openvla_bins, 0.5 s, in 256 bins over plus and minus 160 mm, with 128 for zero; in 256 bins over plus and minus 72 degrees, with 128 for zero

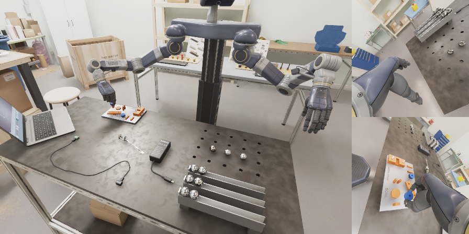R -391 -87 1161, 0 83 55, 69 40 -60, 11, tips 15 28 124, 15 64 125, 6 44 65, -10 41 57, -22 41 52. L 530 17 771, -1 83 56, 41 -51 76, 96, tips 15 12 123, 21 -106 124, 4 -106 125, -13 -107 122, -28 -104 102. Base. Camera 645, 1 -83 -56

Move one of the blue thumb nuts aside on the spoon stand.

118 150 139 128 116 120 0 128 128 128 128 128 128 128 129 127 127 129 127 128 129 127 128 128 128 128 128 128 255 128 128 128 128 128 128 128 128 128 128 128 128 128 128 128 128 128 128
